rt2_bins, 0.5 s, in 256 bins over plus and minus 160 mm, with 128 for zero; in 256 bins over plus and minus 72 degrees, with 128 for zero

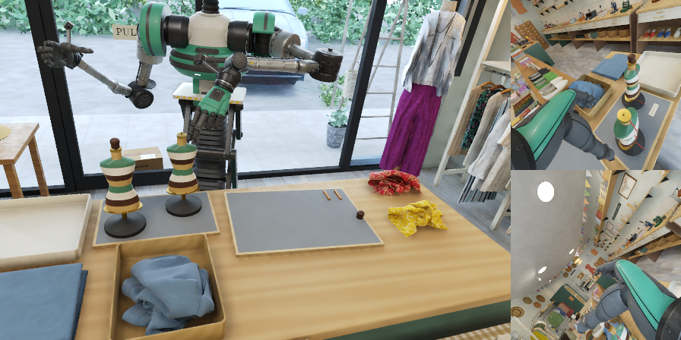R 383 -350 476, 54 83 17, 80 -56 22, 96, tips 15 -12 123, 21 106 124, 4 106 125, -13 107 122, -28 104 102. L 482 51 295, -5 -27 -96, -98 19 0, 94, tips 16 10 124, 21 -104 125, 5 -96 126, -10 -40 66, -21 -39 59. Base. Camera 1429 239 697, -88 -2 -48, -6 100 7

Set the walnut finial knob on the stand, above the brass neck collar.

0 128 128 128 128 128 128 0 128 128 128 128 128 128 128 128 128 128 128 128 128 128 128 129 140 127 128 128 132 23 127 120 129 128 133 128 128 133 128 128 128 128 128 128 128 128 128 128
